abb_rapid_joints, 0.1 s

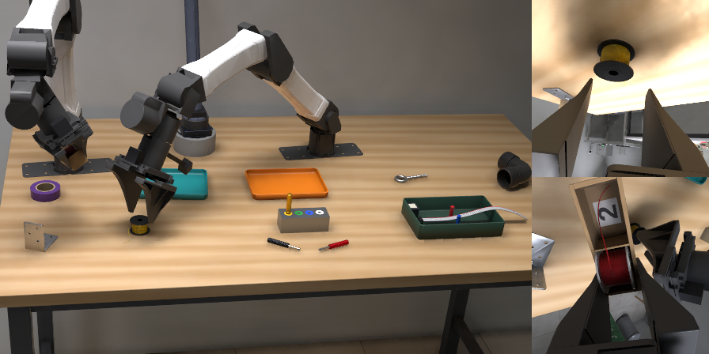R joints -14 7 93 84 61 -33, 317 -302 152, 5 48 -87, -31 84 45, 32. L joints 58 49 56 43 92 1, 362 -178 47, 31 -44 -84, 84 55 2, 56. Camera 1869 -407 933, -84 27 -46, 27 96 7
T_ROB_R: MoveAbsJ [-14.1,7.3,92.9,84.5,61.2,-32.7], vmax, fine, tool0;
T_ROB_R: g_MoveTo 32.4;
T_ROB_L: MoveAbsJ [58.2,48.7,55.8,42.7,91.8,0.5], vmax, fine, tool0;
T_ROB_L: g_MoveTo 56.0;

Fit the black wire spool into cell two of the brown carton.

T_ROB_R: g_MoveTo 30.5;
T_ROB_L: MoveAbsJ [58.2,48.5,57.9,40.9,91.7,0.7], vmax, fine, tool0;
T_ROB_L: g_MoveTo 52.0;
